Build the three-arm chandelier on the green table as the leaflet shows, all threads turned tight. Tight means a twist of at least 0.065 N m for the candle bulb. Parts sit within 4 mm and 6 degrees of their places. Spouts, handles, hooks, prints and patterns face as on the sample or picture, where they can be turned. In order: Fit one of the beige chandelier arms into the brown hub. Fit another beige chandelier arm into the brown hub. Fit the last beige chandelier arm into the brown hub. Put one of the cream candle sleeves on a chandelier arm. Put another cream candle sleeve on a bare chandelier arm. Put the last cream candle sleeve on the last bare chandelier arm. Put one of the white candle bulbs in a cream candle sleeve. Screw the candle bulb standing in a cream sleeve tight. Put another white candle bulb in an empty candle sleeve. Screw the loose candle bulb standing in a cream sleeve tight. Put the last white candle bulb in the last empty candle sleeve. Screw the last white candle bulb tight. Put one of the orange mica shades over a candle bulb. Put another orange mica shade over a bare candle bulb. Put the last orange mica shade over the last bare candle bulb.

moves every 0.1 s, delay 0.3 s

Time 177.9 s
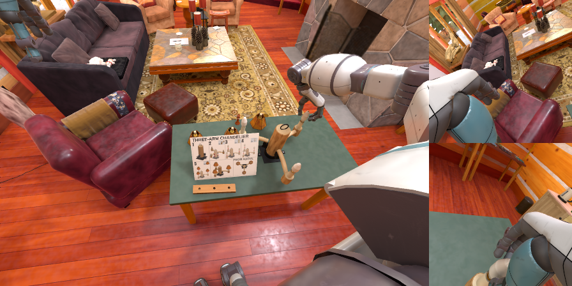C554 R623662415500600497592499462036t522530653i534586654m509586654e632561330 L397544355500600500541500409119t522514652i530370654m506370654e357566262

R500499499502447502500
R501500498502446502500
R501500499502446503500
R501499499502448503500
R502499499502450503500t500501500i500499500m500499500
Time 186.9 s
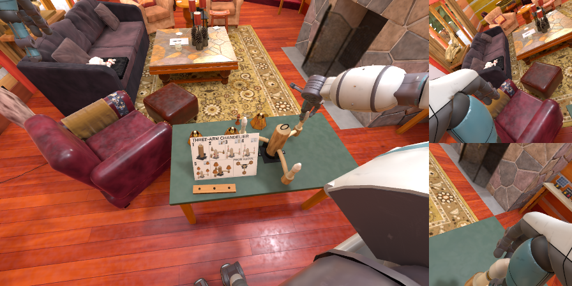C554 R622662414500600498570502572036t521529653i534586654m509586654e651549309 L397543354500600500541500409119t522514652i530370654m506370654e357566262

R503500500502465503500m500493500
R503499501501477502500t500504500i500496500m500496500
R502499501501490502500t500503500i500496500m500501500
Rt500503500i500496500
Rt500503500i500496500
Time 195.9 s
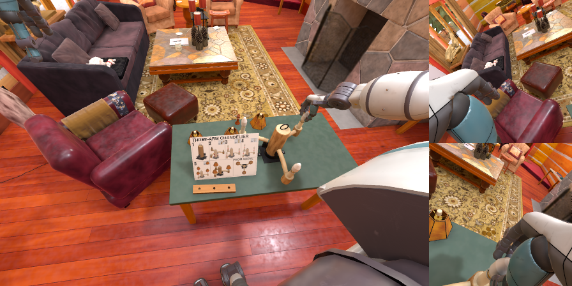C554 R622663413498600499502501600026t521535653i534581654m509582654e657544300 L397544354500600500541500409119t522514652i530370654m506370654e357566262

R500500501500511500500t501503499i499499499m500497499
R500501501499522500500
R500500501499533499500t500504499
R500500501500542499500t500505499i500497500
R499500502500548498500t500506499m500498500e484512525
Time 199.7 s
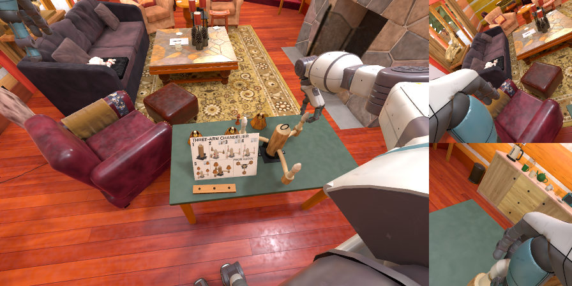C554 R624663415500600498546498411034t520531653i534584654m509587654e620567337 L397543354500600500541500409119t522514652i530370654m506370654e357566262

R499499499501460501500t500505500m500494499
R500499500501475501500t500506500i500495500m500494500
R500500500501490501500t500505500i500494500m500498500
Rt500502499i500498499m500499499
R500500501500500500500t500505498i499498499m500498498
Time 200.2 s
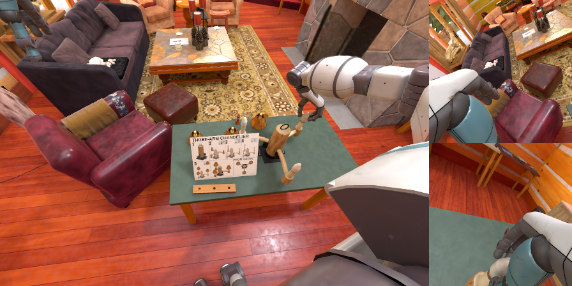C554 R623663415500600498595500468028t521534653i533583655m509582655e633560329 L397543354500600500541500409119t522514652i530370654m506370654e357566262

R500500500t501506498m500496498
R500500500i500498499
Rt501506499i500497499m500496499
hold
R501500500
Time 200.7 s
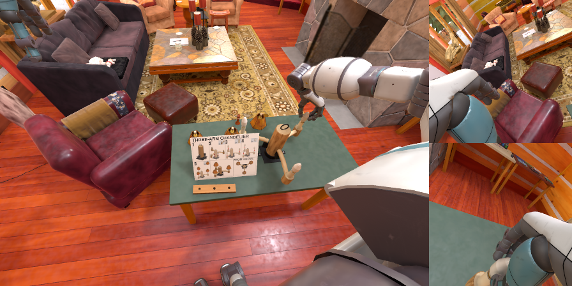C554 R623663415499600498596500472023t522537653i533580654m509581654e634560328 L397543354500600500541500409119t522514652i530370654m506370654e357566262

Rt500507499
hold
R501500500
hold
R501500500500504500500
R501500500500517499500t500508498i500496500m500495499
R501500501499531499500t501510497
R501501501499542499500t502511497i499496499m500494498
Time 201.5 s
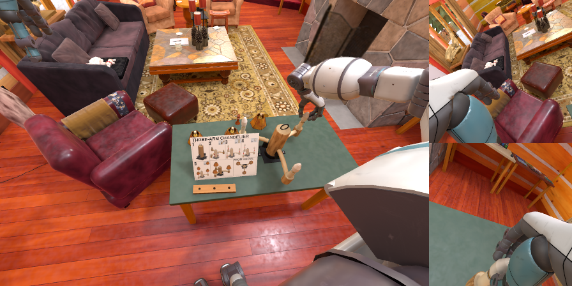C554 R623663415499600498595501470023t521537653i533579654m509581654e633560328 L397543354500600500541500409119t522514652i530370654m506370654e357566262

R501501501499547499500t505510497
R500501500498544499500t508511497i499497499m500492497
R500500500500496500500t511511498m499490497
hold
hold
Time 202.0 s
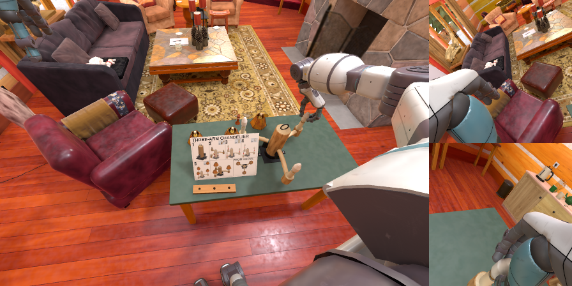C554 R625662415499600498553499415020t516539652i533575653m510583655e621567337 L397543354500600500541500409119t522514652i530370654m506370654e357566262

hold
hold
Rt503509498i500499500m500492498
Rt501504499m500497499
Rt500499500i500500499m500500499
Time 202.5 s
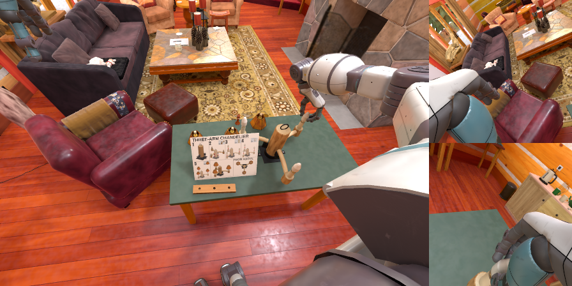C554 R624663415499600499568499426020t521538653i533576654m509581655e624566335 L397543354500600500541501409119t522514652i530370654m506370654e357566262

Ri500501500m500501500
Rt500499500
Ri500502500m500501500
hold
Rt501497500i500504500m500503500
hold
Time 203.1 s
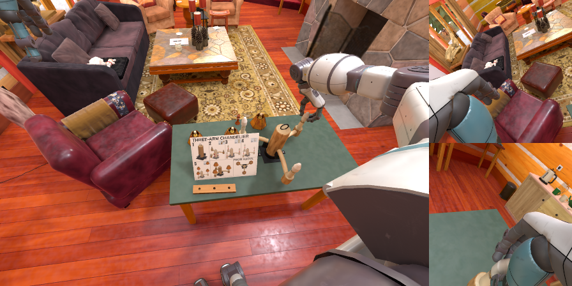C554 R624663415499600499568499426024t521536653i534577654m509584655e624566335 L397543354500600500541500409119t522514652i530370654m506370654e357566262

Rt500497500i500502500m500501500
R500499500i500502500m500499499
R500492500t500496501i500505501m500501500
R500483501t500498500i500503501m500499500
R500471502500498500500t500495500i500506501m500503500
R498461502500496500500t500493500i500508500m500506500
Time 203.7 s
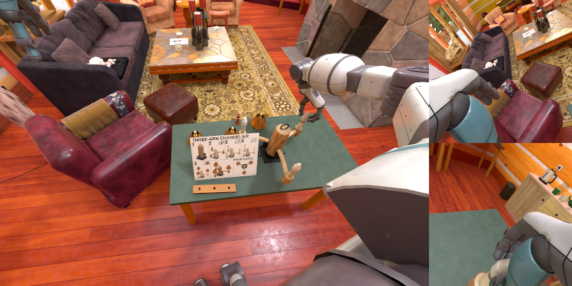C554 R624662415499600498567499426030t521533653i534582654m509585654e625565335 L397543354500600500541500409119t522514652i530370654m506370654e357566262

R488459508500491500500t500490500i500510500m500510500
R475464515500485500500t500489500i500510500m500511500
R463476522500482500500t500489500i500510500m500511500
R457486525500482500500t500491500i500509500m500508500
R454498526500482500500
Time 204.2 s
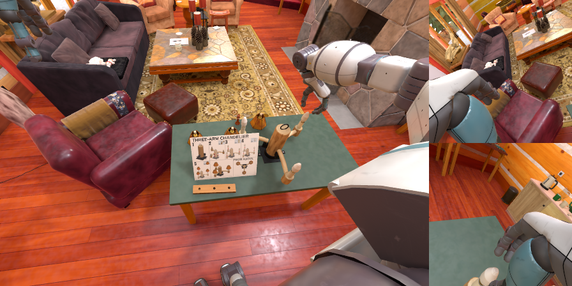C554 R622647417499600499572500431047t521524653i534592655m509592655e628559333 L397543354500600500541501409119t522514652i530370654m506370654e357566262

R454505526501482500500
R456513525501482500500m500501500
R458519524501482500500
R461527522501481500500
R464533519501481500500
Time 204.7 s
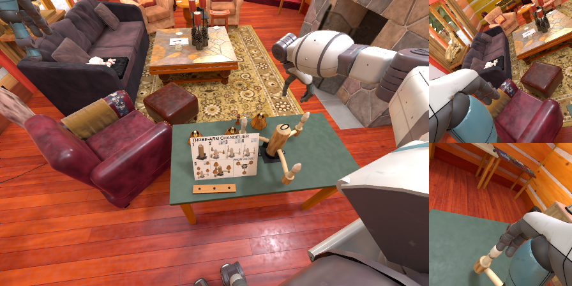C554 R600640430500600499591500459071t521512653i534604655m509603655e618559341 L397544354500600500541500409119t522514652i530370654m506370654e357566262

R470539516502482500500
R475544514502482500500
R482547510502482501500
R487547507501483501500
R493542504501486500500
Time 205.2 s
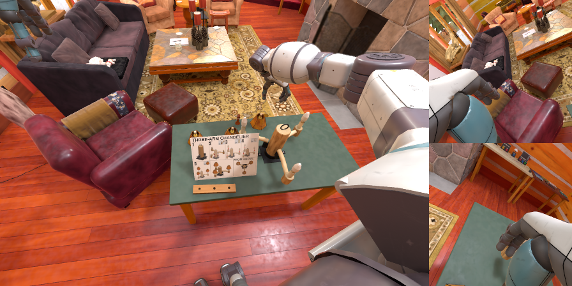C554 R579657442501600500600499495072t521512653i534604655m509604655e601568349 L397543354500600500541500409119t522514652i530370654m506370654e357566262

R496535502502489500500
R500527500502492501500
R502521499501495501500
R502512499
R501505500500499500500
